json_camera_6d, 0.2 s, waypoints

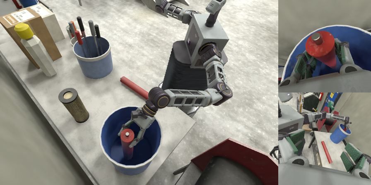R 184 -689 1006, 20 97 -15, -91 13 -39, 112. L -49 205 658, -58 80 18, -71 -60 37, 60. Camera 1043, 4 -57 -82
{"right": {"position": [0.184, -0.689, 1.006], "rotation": [0.356, -0.211, -0.910, -0.914, 0.126, -0.386], "gripper": 0.112}, "left": {"position": [-0.049, 0.205, 0.658], "rotation": [-0.400, -0.082, -0.913, -0.713, -0.598, 0.366], "gripper": 0.060}}

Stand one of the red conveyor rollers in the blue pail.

{"right": {"position": [0.184, -0.690, 1.007], "rotation": [0.356, -0.212, -0.910, -0.914, 0.125, -0.387], "gripper": 0.112}, "left": {"position": [-0.084, 0.238, 0.642], "rotation": [-0.400, -0.084, -0.913, -0.713, -0.597, 0.368], "gripper": 0.050}}
